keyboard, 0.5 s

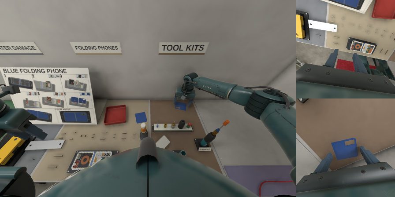R 236 526 459, 0 100 1, -96 0 27, 86. L -384 325 140, 0 100 0, 100 0 1, 46. Base. Head 0 46. Camera 1355, 0 72 69, 100 0 0

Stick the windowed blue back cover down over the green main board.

R> f7
